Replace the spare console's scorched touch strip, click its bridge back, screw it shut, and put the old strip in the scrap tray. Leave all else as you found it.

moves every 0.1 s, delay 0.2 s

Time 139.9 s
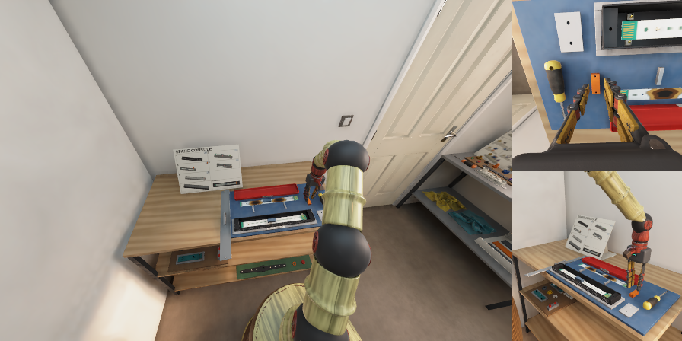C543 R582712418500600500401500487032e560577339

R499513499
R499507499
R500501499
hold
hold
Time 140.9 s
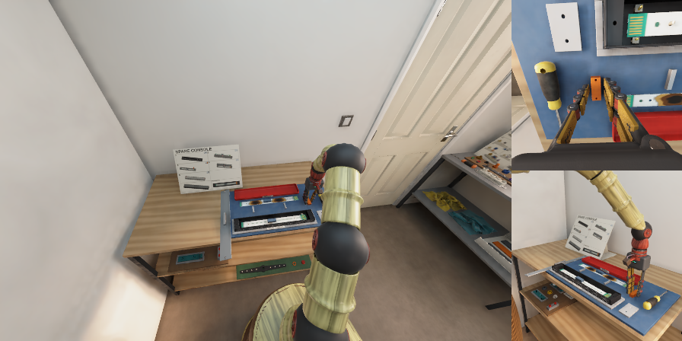C543 R582719418500600500401500487028e560580341

hold
hold
hold
hold
hold
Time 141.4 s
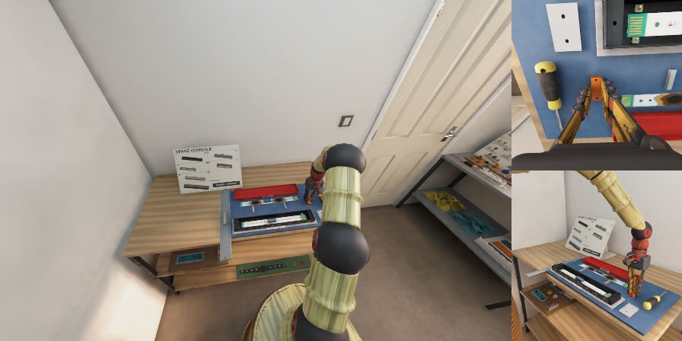C543 R582719418500600500401500487019e560580341

hold
hold
R500492499
R499485498
R499475497
R497470493
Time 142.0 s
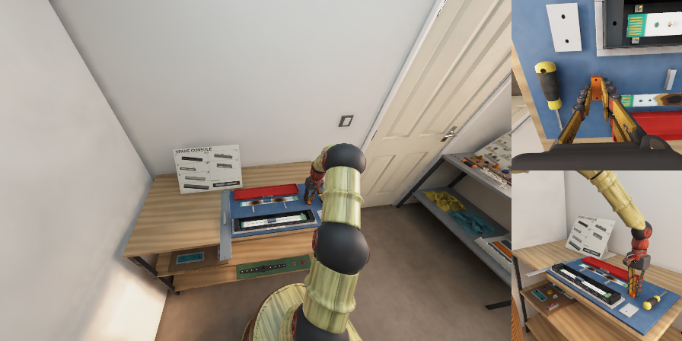C543 R582717417500600500401500487019e560579339

R492472483
R486480471
R481489461
R479495455
R479500454
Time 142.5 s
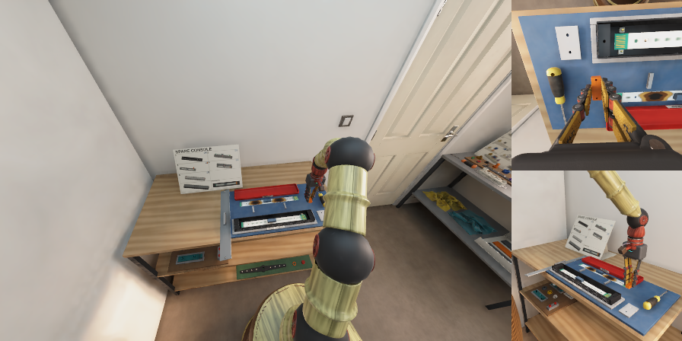C543 R578705409500600500401500487019e556566329

R481501459
R486505470
R491509481
R496513491
R499513497
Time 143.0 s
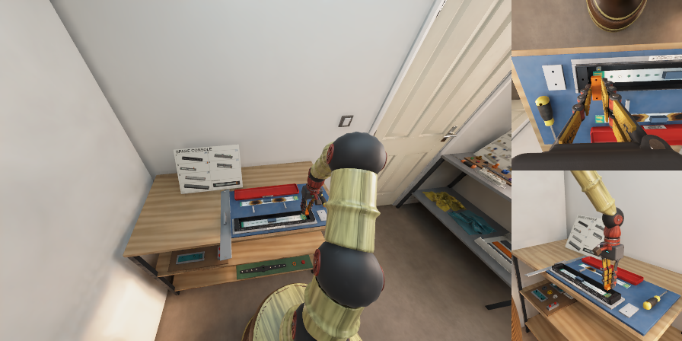C543 R569707390500600500401500487019e552560321

R500509499
R499504499
R499500498
R499499498
hold
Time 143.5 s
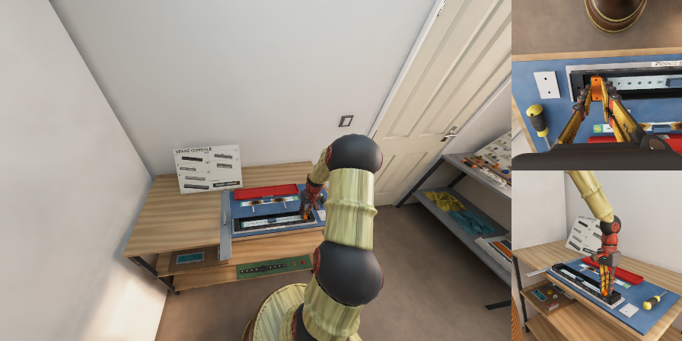C543 R568713388500600500401500487019e552562323

hold
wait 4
R500499499
R500501499
R500502499
R499502499
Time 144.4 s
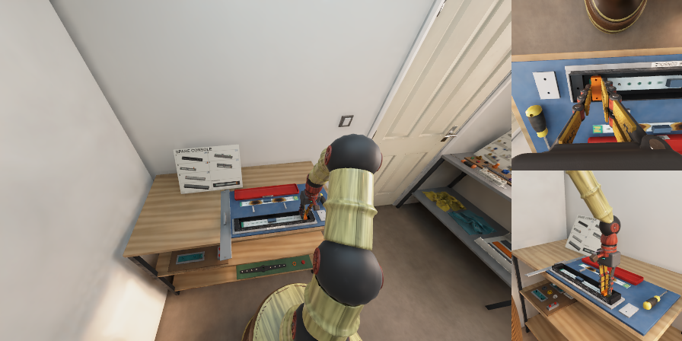C543 R568713388500600500401500487019e553563323

R499501499
hold
hold
R500499499
hold
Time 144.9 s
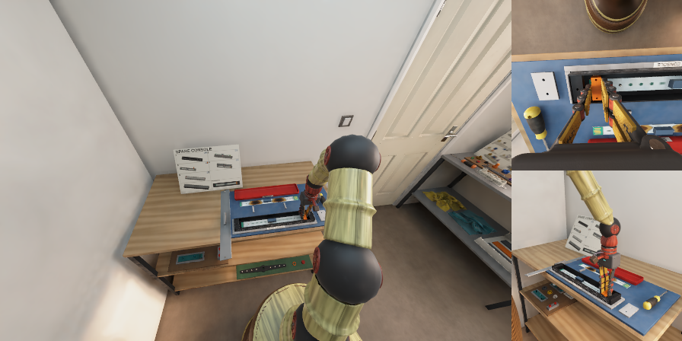C543 R568714388500600500401500487019e553563324

hold
Re500497506
hold
hold
R499501498
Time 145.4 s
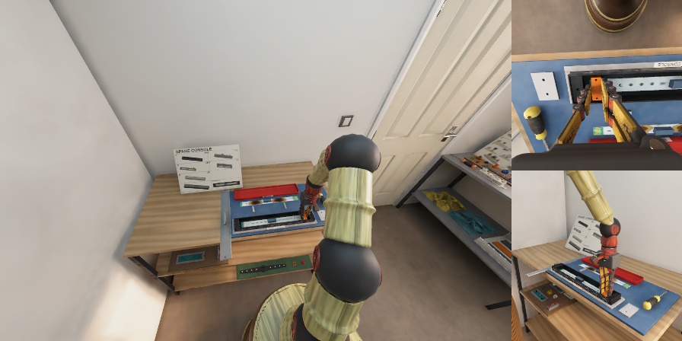C543 R568715388500600500401500487019e553563325

R499504498
R499506499
R499505499
R499507499
R499509498
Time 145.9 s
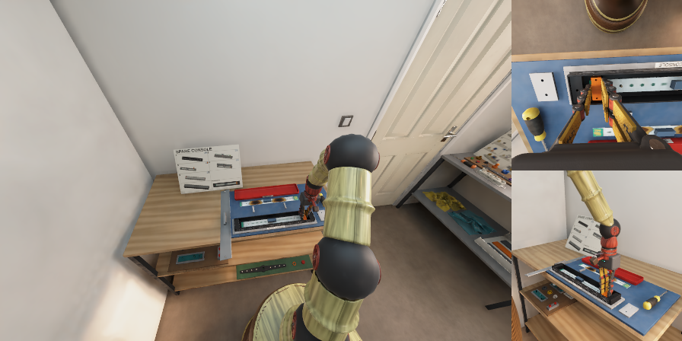C542 R568716389500600500401500487019e553564326

R499509499
R499508499
R499505499
R499502499500500500509
R499500499
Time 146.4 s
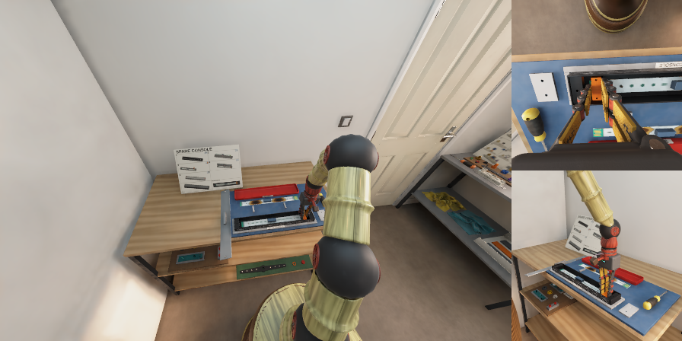C542 R568716389500600500401500487019e553564327

R499498499
hold
R499497499
R499496499
R499494499
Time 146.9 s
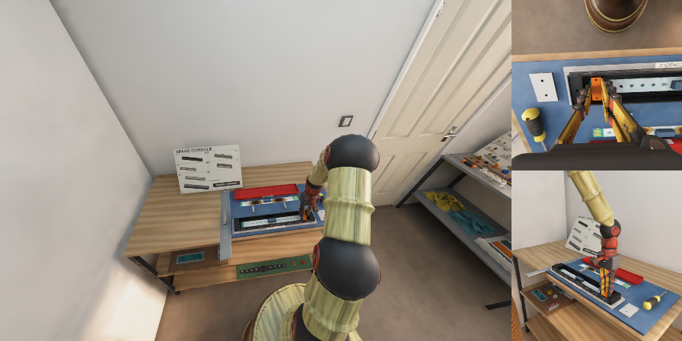C543 R568716388500600499401500487019e553564326

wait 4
R499497499
hold
hold
R499499499
R499501499501500500510
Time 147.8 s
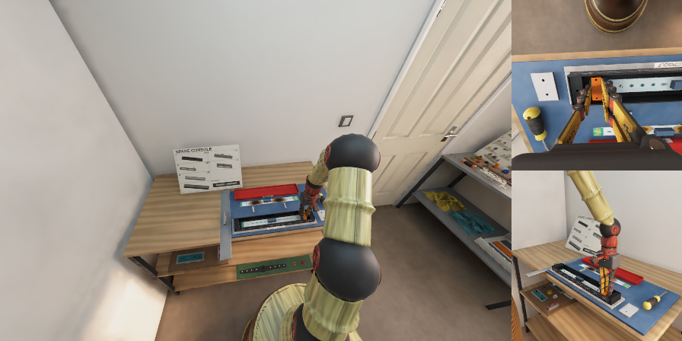C543 R568715388500600499401500487019e553563325

R499501499501500500505
hold
hold
hold
hold
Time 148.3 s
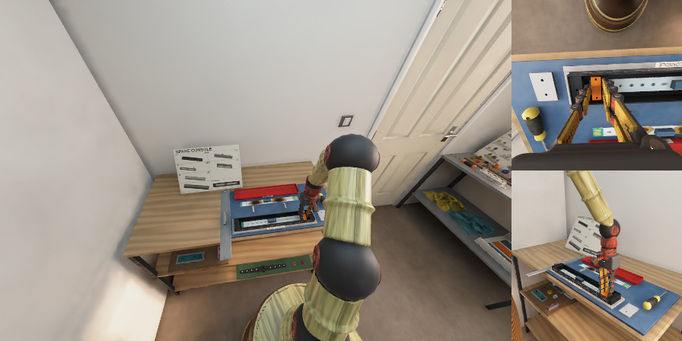C543 R568716388500600500401500487030e553564325

hold
hold
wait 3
R500495499
R500490499
R499480498
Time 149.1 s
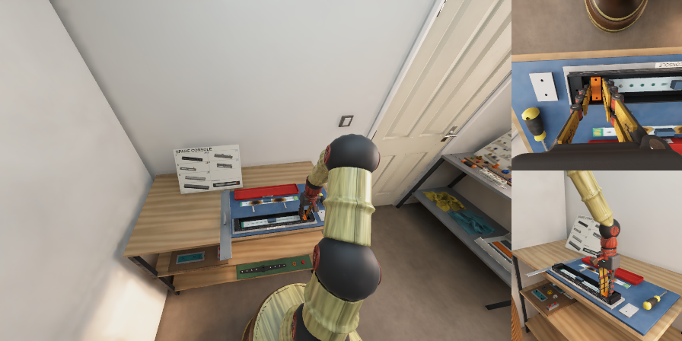C543 R568716388500600500401500487025e553563325

R496472498
R487469499500500499500
R474473498500500498509
R457483499500500498500
R445493499500500497500
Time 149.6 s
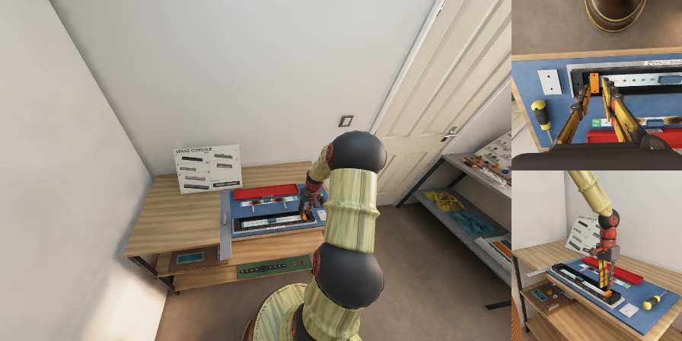C543 R564704388501600500401501487025e548556318

R439499498500500497500
R437500497500500497500
R437500497500500497500
R437499497501500497500
R437500498501500497500
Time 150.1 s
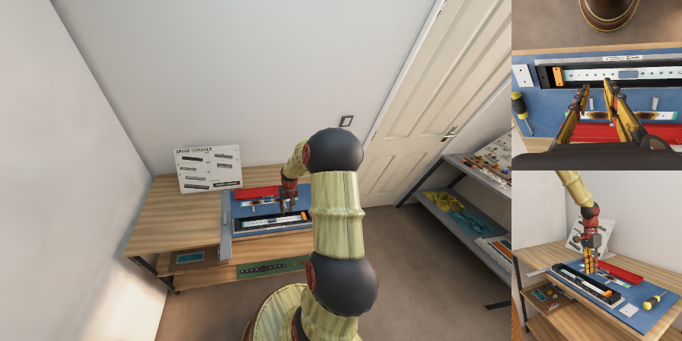C543 R534702388508600501401508487034e532555316

R437500498501500497500
R437501498500500498500
R438500498500500498500
R438500498500500498500
R438500499501499498500
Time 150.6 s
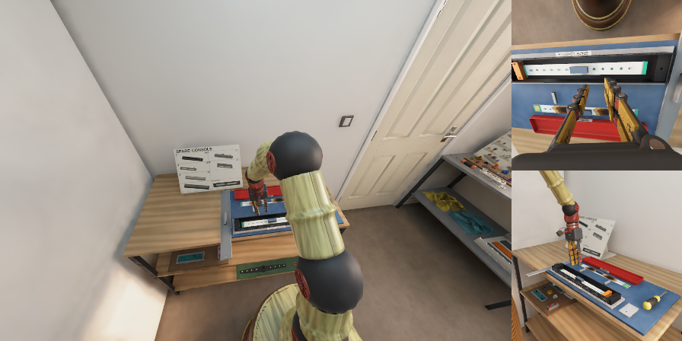C543 R500702387515599502402515487034e513559317

R438501499501499497500
R439501498500500497500
R444503498500500498500
R452505499501500499500
R468510499
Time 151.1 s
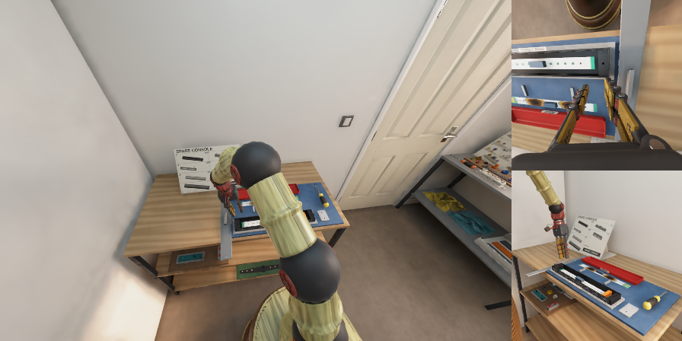C543 R466703386522598502403522487034e494567319

R484515499500500500500
R496514500
R500509500
R501503500
hold
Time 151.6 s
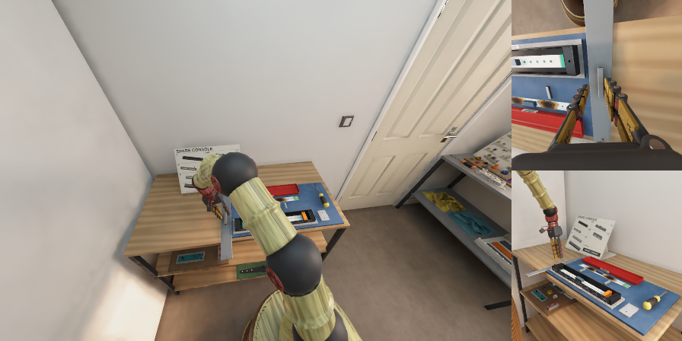C543 R453710386524597503404524487034e487574321

hold
hold
hold
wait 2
R503498500
R504498500
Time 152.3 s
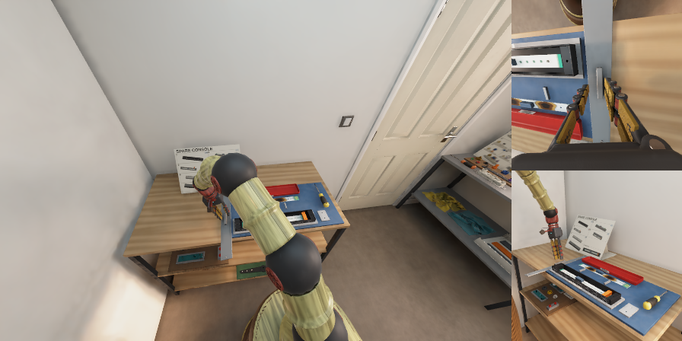C543 R453711386523597503404524487034e487574322

hold
hold
hold
R501503499
R501509499
R501514499
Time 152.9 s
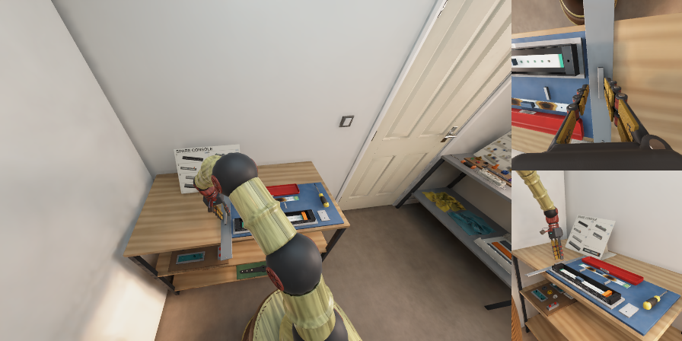C543 R454711386523597503404523487034e487574322

R501516499
R501513499
R501507499
R501502499
hold
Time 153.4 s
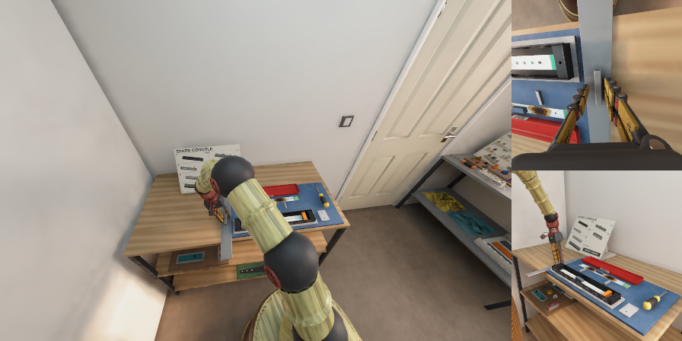C543 R454719386523597503404524487034e485578324

hold
R501498500500500500466
hold
hold
R502498499
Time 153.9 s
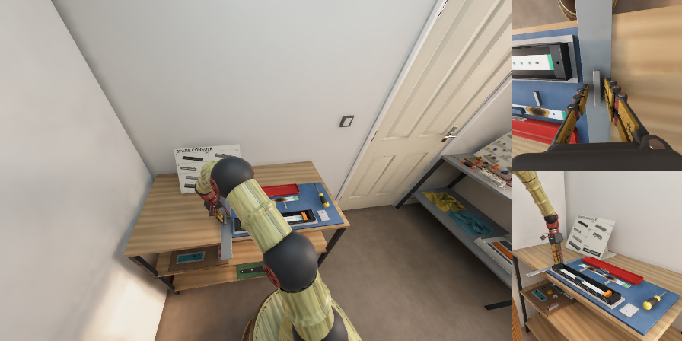C543 R453719386524597503404524487034e485579324

Re497500504
hold
hold
hold
hold
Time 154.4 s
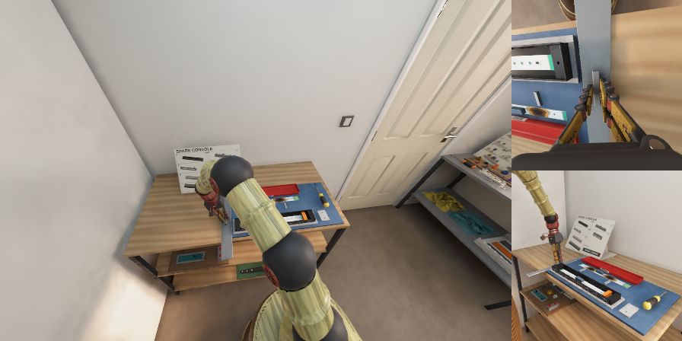C543 R454719386524597503404524487014e485578325

hold
hold
hold
R501492500
R501484499
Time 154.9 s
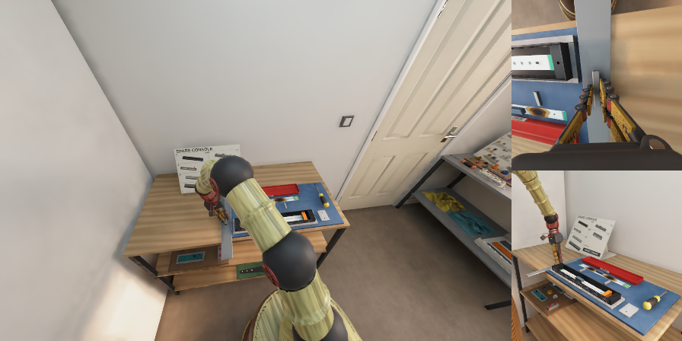C543 R454719386523597503404524487013e485578325

R501472499
R504464499500502500500
R512465499500507501500
R522472498500513502500
R536482497500522503500
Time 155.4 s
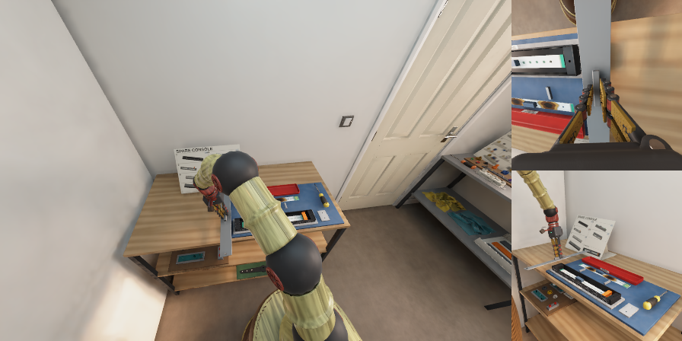C543 R456706386523597502403523491013e490570320

R548490497500529504500
R554496496500532505500
R555496497501532505500
R555496496502533504500
R554496496503533503500
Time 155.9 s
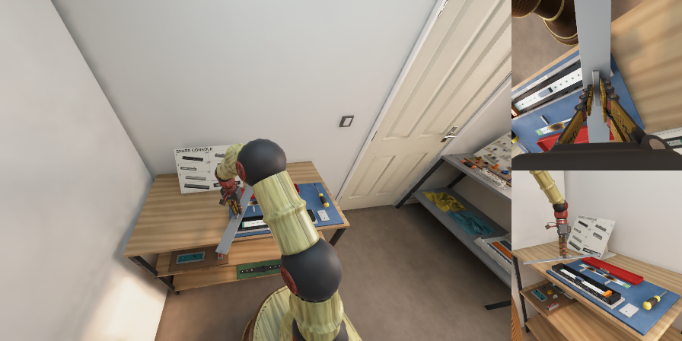C543 R480701384513599494410514541013e507562319

R554497496503533503500
R555497496504533502500
R555497496504533502500
R553497496504532502500
R547500497504528501500
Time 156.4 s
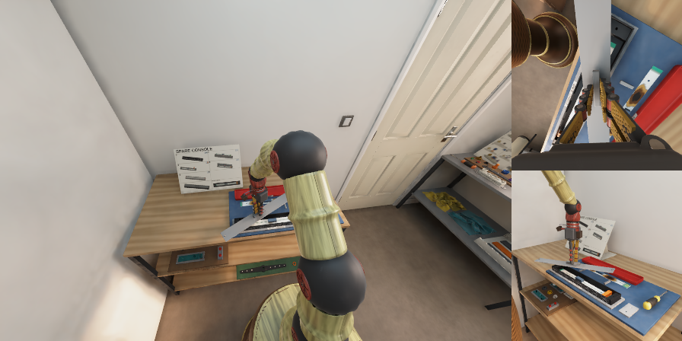C543 R509700383502600495452505588013e524555315

R537503498503522499500
R523509498502514499500
R510513500501506499500
R503511499501502499500
R500506499
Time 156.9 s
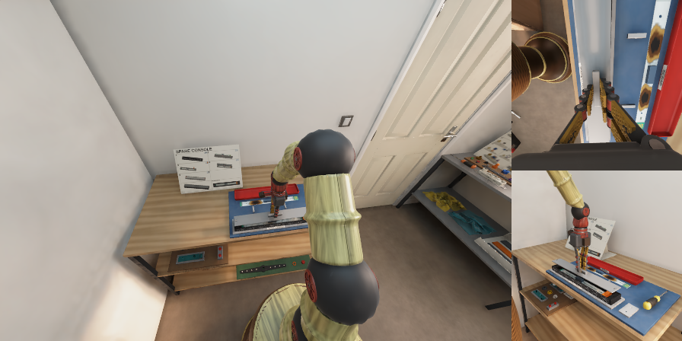C543 R525705382500600499486501599013e532555315

R500502498
hold
R500498499
hold
hold
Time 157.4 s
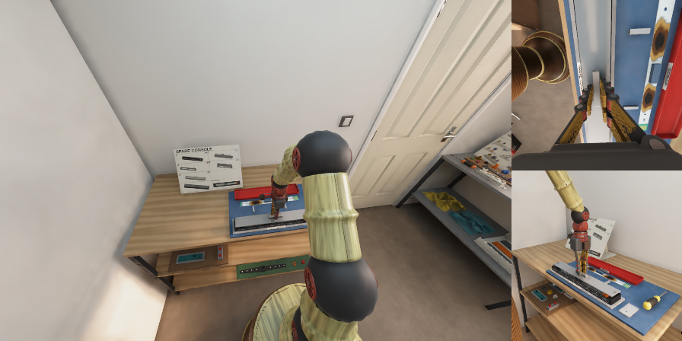C543 R526707382500600500487500599013e532556316

hold
hold
R499498499
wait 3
R501499498503500500500
R501500498505500501500
